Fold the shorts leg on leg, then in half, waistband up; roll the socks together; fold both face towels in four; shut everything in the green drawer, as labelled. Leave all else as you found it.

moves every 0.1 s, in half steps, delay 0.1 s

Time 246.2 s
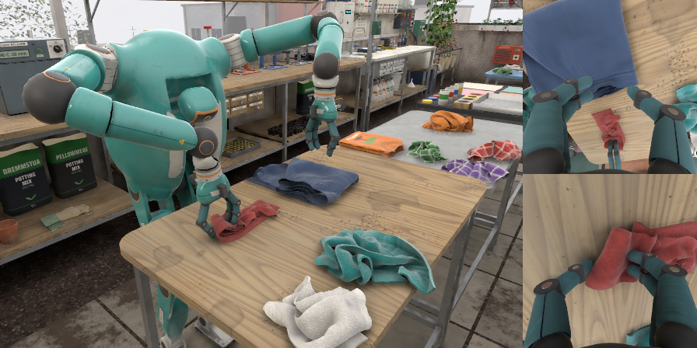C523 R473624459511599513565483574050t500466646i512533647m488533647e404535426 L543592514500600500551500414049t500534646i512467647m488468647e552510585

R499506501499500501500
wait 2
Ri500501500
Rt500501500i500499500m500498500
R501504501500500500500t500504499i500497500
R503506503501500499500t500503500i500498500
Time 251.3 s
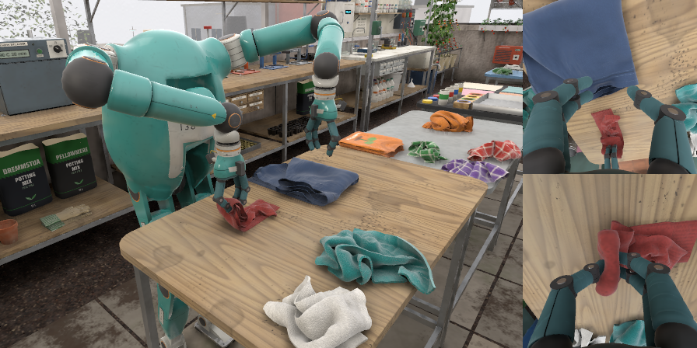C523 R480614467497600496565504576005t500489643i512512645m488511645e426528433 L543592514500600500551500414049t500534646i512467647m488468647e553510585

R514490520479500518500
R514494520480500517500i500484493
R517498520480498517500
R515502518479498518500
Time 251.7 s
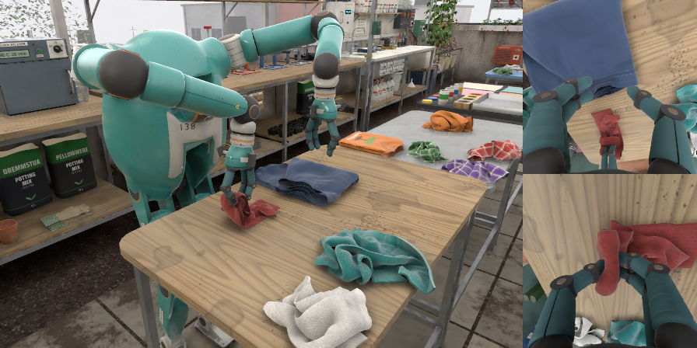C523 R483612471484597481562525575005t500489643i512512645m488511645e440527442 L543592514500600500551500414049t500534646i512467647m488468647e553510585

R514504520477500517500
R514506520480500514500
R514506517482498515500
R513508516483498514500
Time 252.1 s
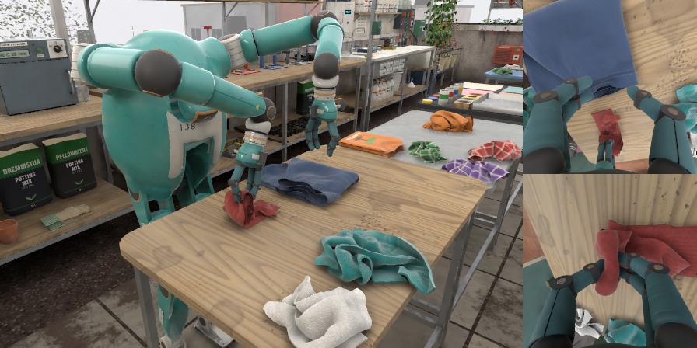C523 R486613474473590466557543570005t500489643i512512645m488511645e452528453 L543592514500600500551500414049t500534646i512467647m488468647e553510585

R513508516484500513500
R510508513484500513500
R508510511486498511500
R508512511487498510500
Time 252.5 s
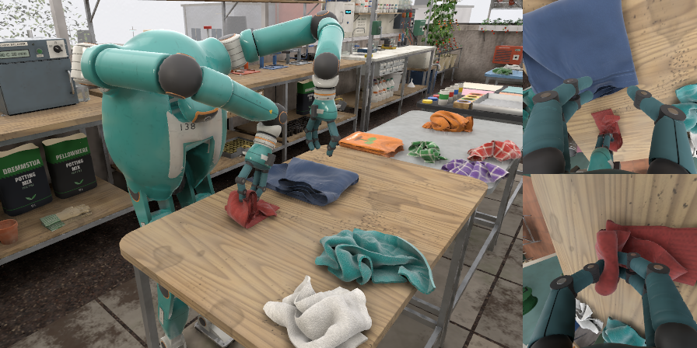C523 R489614477464582456551557564005t500489643i512512645m488511645e460532463 L543592514500600500551500414049t500534646i512467647m488468647e553510585

R507514510489500508500
R506516509490500507500e518514535
R506516506491500506500
R506514506493500504500
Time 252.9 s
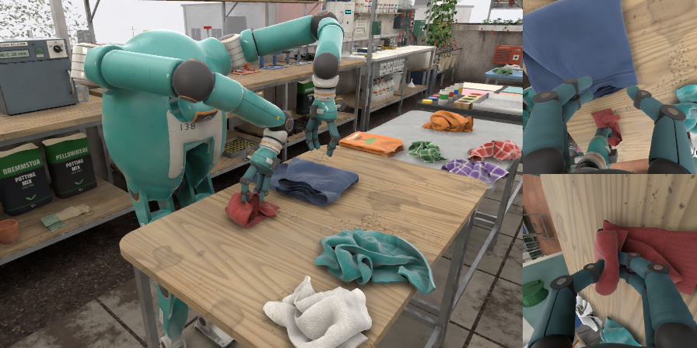C523 R490617479459576449547565559005t500489643i512512645m488511645e464536470 L543592514500600500551500414049t500534646i512467647m488468647e552510585

R503514506494500506500
R504512504494500506500
R504512504493500504500
hold
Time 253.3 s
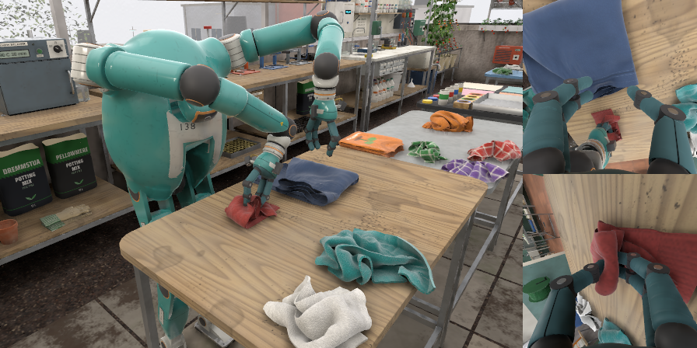C523 R491620480456572446545570556005t500489643i512512645m488511645e466540475 L543592514500600500551500414049t500534646i512467647m488468647e552510585

hold
hold
hold
hold
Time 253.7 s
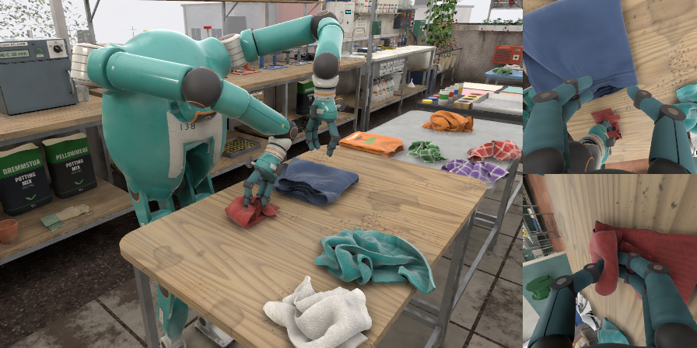C523 R491621480456571445544571555005t500489643i512512645m488511645e466540476 L543592514500600500551500414049t500534646i512467647m488468647e552510585

R501500501504500499500
R504500504509500494500
R504500504510500493500
R504500504510500493500
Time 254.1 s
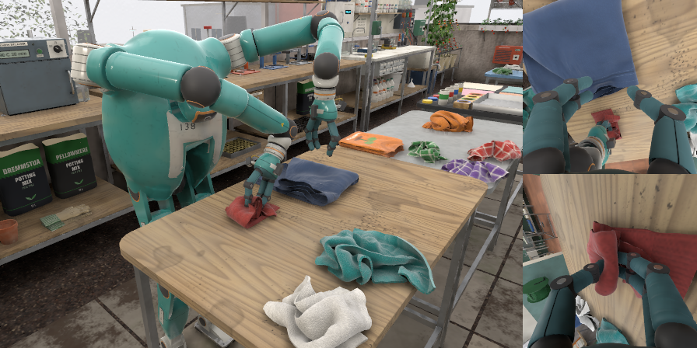C523 R492621481458575448546566559005t500489643i512512645m488511645e465539473 L543592514500600500551500414049t500534646i512467647m488468647e552510585

R503500506509500492500
R504500507509500492500t500519490
R506498506510502493500t500518491i500486494m500486494
R504498504511502492500t500516492i500488495m500488495
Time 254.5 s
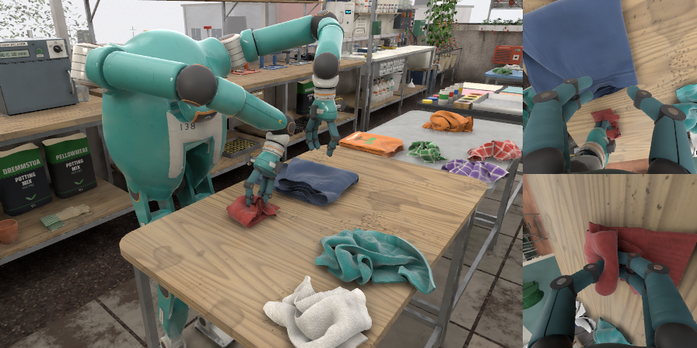C523 R493621482463580454550559563005t500489643i512512645m488511645e463537470 L543592514500600500551500414049t500534646i512467647m488468647e552510585

R504500504511500492500t500514494i500490496m500490496
R504500504511500492500t500512495m500491497
R503500506513500490500t500509497i500493498m500494498
R503500506514500489500t500501500i500499500m500500499
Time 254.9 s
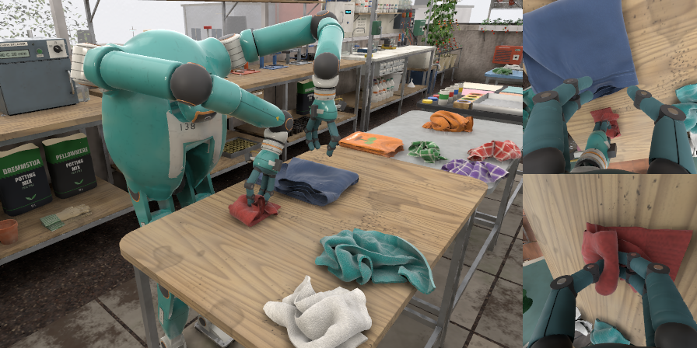C523 R494621484469587461555550568006t500489644i512512646m488512646e461536465 L543592514500600500551500414049t500534646i512467647m488468647e552510585

R504500504514500489500t500495502i500503501m500504501
R504500504514500489500t500492502i500505501m500506501
R504500504514500489500t500493501i500505500m500505501e483490474
R503498503516502487500t500493500i500505500m500505500
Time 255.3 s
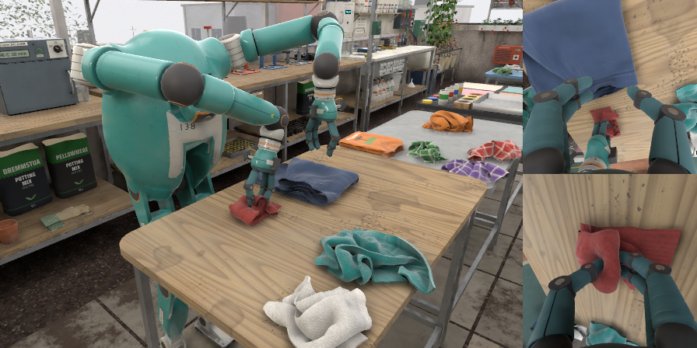C523 R495621485477593471558537572019t500482646i512517647m488517647e457535459 L543592514500600500551500414049t500534646i512467647m488468647e553510585

R503498503516502487500t500495500i500503500m500502500
R503500503516500487500t500495500i500503500m500503500
R503500503516500487500t500499500
R501498501516500487500t500498500i500504500m500504500
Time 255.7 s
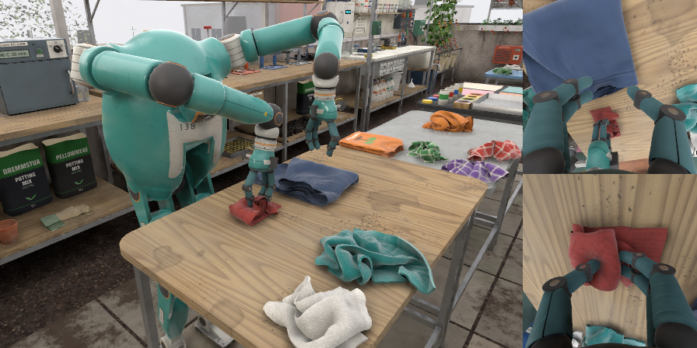C523 R496621486486597483562522575028t500476646i512521647m488521647e452534452 L543592514500600500551500414049t500534646i512467647m488468647e553510585

R501492501516500487500
R503480500514502489500t500497500i500504500m500504500
R501460501513504490500t500495500i500505500m500505500
R500446500513502490500t500497500i500503500
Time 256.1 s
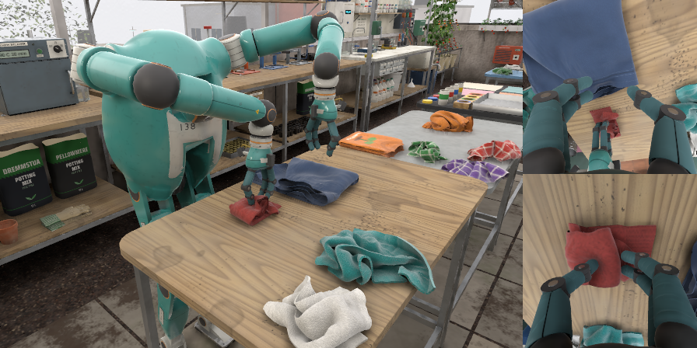C523 R496616486495600493564509576035t500473646i512525647m488525647e445533446 L543592514500600500551500414049t500534646i512467647m488468647e553510585

R499460499514500489500t500496500i500504500m500504500
R496484496514500489500i500503500m500503500
R492498491514500489500i500503500m500503500
R490500487513500490500t500498500i500503500m500503500
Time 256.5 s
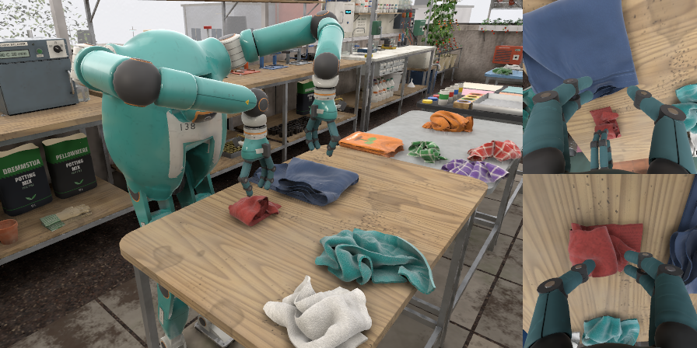C523 R496610486503600504565495576042t500470646i512529647m488529647e438531440 L543592514500600500551500414049t500534646i512467647m488468647e553510585

R489498483513498490500e458500474
R486498483513498490500t500498500i500502500m500502500
R483500480511500492500
R482502479511500492500t500498500i500502500m500502500
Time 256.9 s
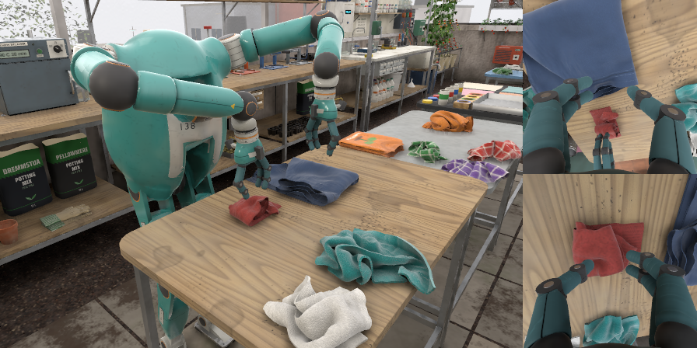C523 R493610482510599513563483576046t500468646i512531647m488531647e428532434 L543592514500600500551500414049t500534646i512467647m488468647e552510585

R482500476510500490500
R480500477509498492500t500498500i500502500m500502500
R482500479510498493500
R480500477510500493500t500498500i500502500
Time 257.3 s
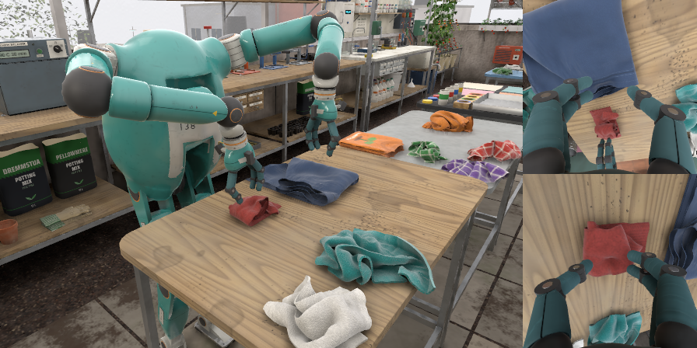C523 R489610477517597520561474574050t500466646i512533647m488533647e417534429 L543592514500600500551500414049t500534646i512467647m488468647e552510585

R479500476510500493500m500501500
R480502477509500494500
R489502486504500496500
R497500494
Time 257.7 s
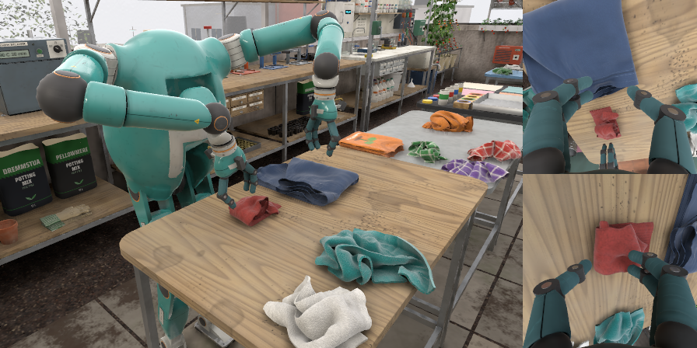C523 R485610473521594526560467573052t500465646i512534647m488534647e408535427 L543592514500600500551500414049t500534646i512467647m488468647e552510585

hold
R500500500
hold
R500502500
R501506501499500501500m500501500
R501510501497500503500
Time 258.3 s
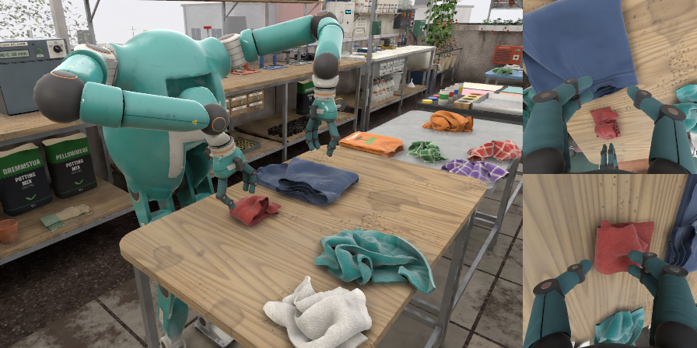C523 R485610473521594525560467573052t500465646i512534647m488534647e409535427 L543592514500600500551500414049t500534646i512467647m488468647e552510585

R501510501497500503500t500499500i500501500
R503512503497500503500m500501500
R503514503497502503500t500498500i500502500m500502500
R503518503496502504500
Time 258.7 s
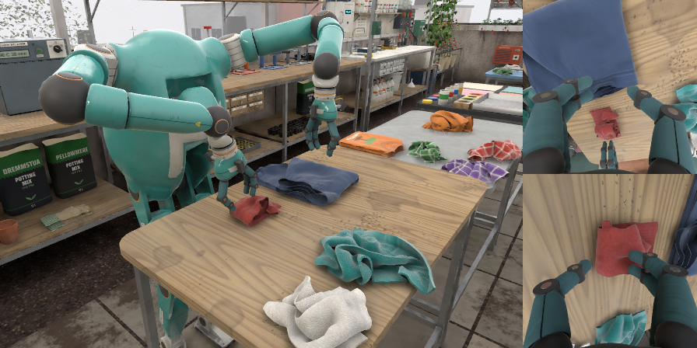C523 R485613474519595523561470573053t500464646i512535647m488535647e411536428 L543592514500600500551500414049t500534646i512467647m488468647e552510585

R503520503493502504500t500498500i500502500m500502500
R504522504493502504500
R506522503494502506500t500498500i500502500m500502500
R504522504494502506500e524502507
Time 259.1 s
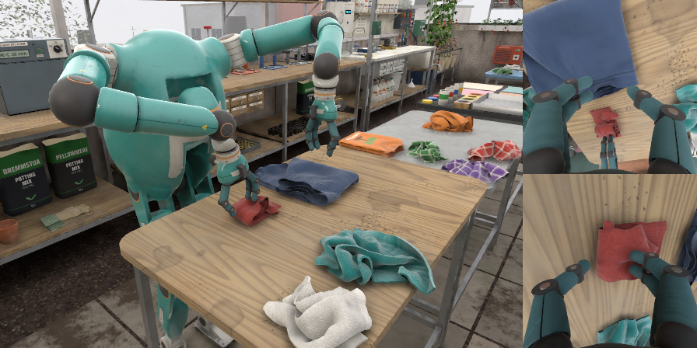C523 R486618474516597519563475574057t500463646i512536647m488536647e416538429 L543592514500600500551500414049t500534646i512467647m488468647e552510585

R503520503494502503500
R504518504494502503500i500501500
R503518503496502504500t500499500i500501500m500501500
R501514501496500504500
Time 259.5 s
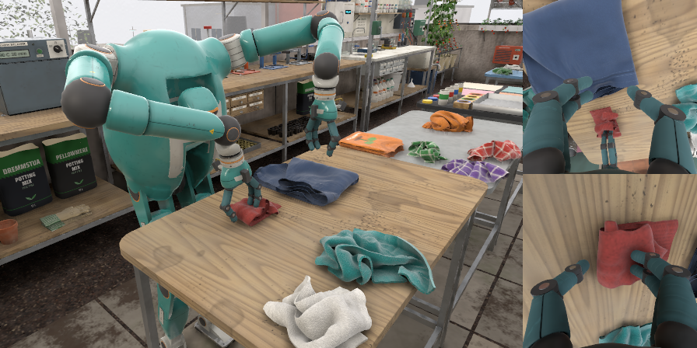C523 R487622475513598515565480573059t500461646i512538647m488538647e420539431 L543592514500600500551500414049t500534646i512467647m488468647e552510585

R501512501497500503500
R501510501
R500510500499500501500
R500508500
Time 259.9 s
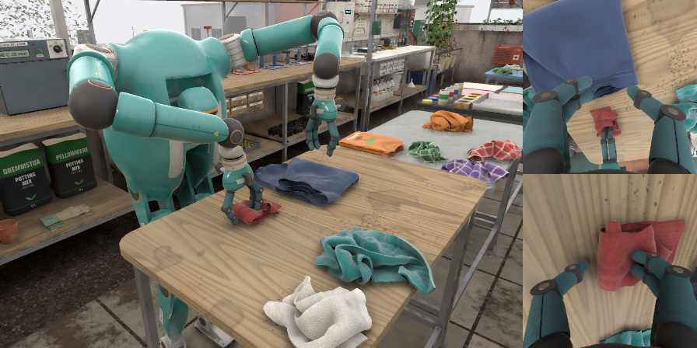C523 R487624475512598513565482574061t500461646i512538647m488538646e421540431 L543592514500600500551500414049t500534646i512467647m488468647e552510585

hold
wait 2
R501506501t500501499
Rt500506499i500496500m500496500
R501504504500502500500t500503500i500497500m500497500
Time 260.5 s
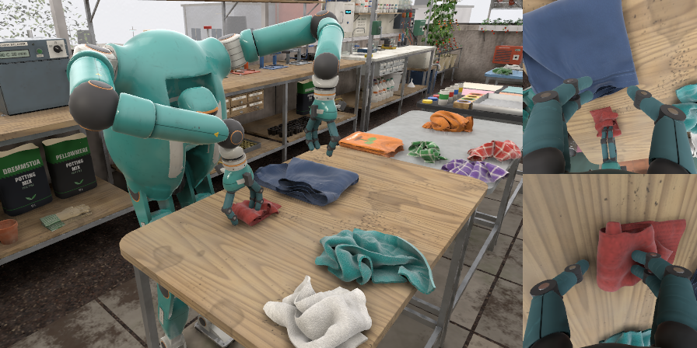C523 R488624475512598513565482574060t500461645i512538646m488538646e421540431 L543592514500600500551500414049t500534646i512467647m488468647e552510585

R503504506t500506500i500495500m500495500
R503506503501500501500t500513498i500489499m500489499
R503506503t500504500i500496500m500496500
R503506503501500499500t500502500
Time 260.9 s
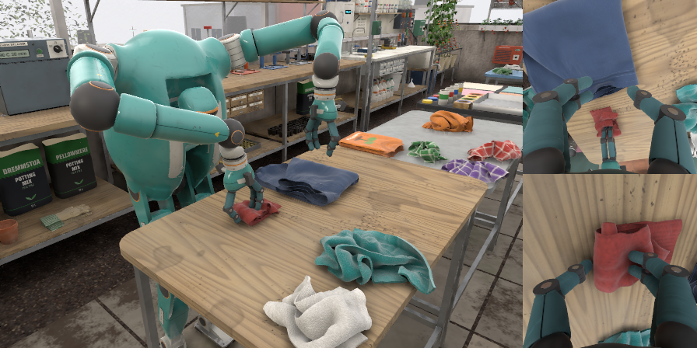C523 R488624476513598515565481573043t500471644i512532646m488532646e422541432 L543592514500600500551500414049t500534646i512467647m488468647e552510585

R501504501501500499500t500507499i500493500m500493500
R501504501501500499500t500517495i500486498m500487498
R503506503501500499500t500524492i500481496m500481496
R501506504501500499500t500520492i500481495m500482495
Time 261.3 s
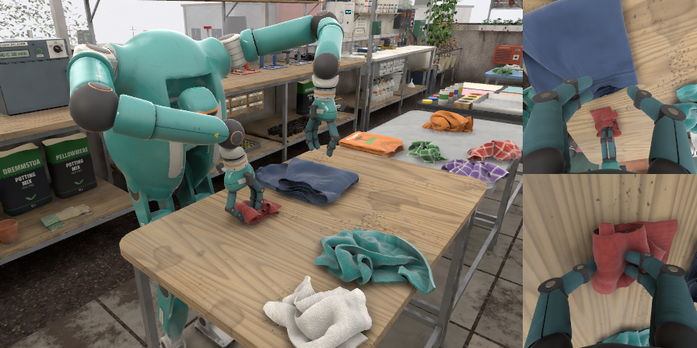C523 R489624477515598516565478573027t500481642i512525645m488525645e421541431 L543592514500600500551500414049t500534646i512467647m488468647e552510585

R500506503503500500500t500512497i500485497m500486497
R500506500503500500500t500504500i500491499m500492499
R500506500503500497500t500501501i500494499m500495500
R500506503503500497500t500501501i500495500m500496500
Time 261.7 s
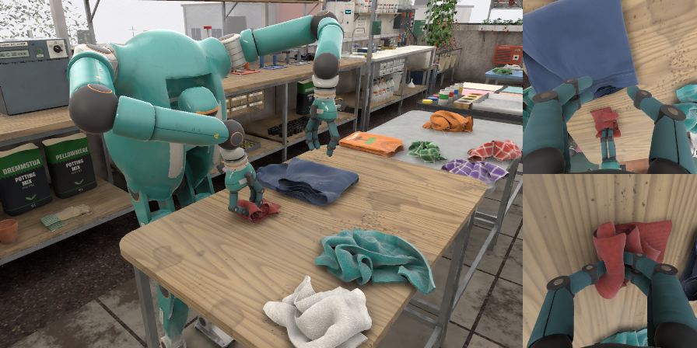C523 R490624478516597518564475573012t500489641i512518645m488517644e420542431 L543592514500600500551500414049t500534646i512467647m488468647e552510585

R501506504504500499500i500494500
R503506503506500497500t500504499i500493499m500495499
R503506503506500494500t500508498i500492498m500493499
R501506504506500494500t500512495i500489496m500490497
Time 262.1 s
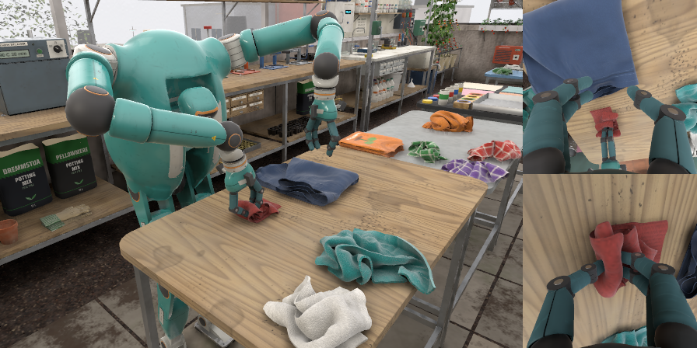C523 R490624478519596522564471572013t500487643i512517645m488516645e418543431 L543592514500600500551500414049t500534646i512467647m488468647e552510585

R501506504507500496500t500515494i500486495m500487496
R503506503506500497500t500517492i500483494m500485494
R503506503503500497500t500517492m500484494
Rt500517492i500483494
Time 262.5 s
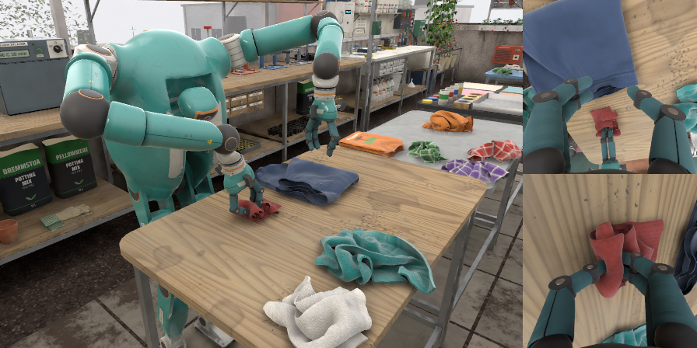C523 R491624479523594526563466570009t500489642i512516645m488515645e416544430 L543592514500600500551500414049t500534646i512467647m488468647e552510585

hold
R499506501499500501500t500517491
Rt500518491i500483493
Rm500483493
